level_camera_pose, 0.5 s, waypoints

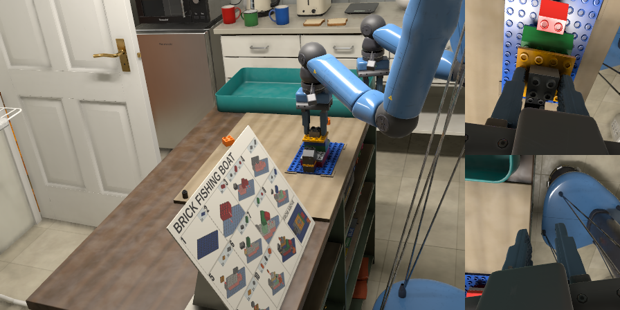R 377 685 1623, 0 100 0, 100 0 -9, 30. L 166 689 1422, 0 100 0, 93 0 -36, 40. Base. Camera 1657, -5 46 88, 99 11 0
R594671656500600500600500491030 L541672605500600500593500464040 B500500500

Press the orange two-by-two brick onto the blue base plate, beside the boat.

L539666604497600505595505469040
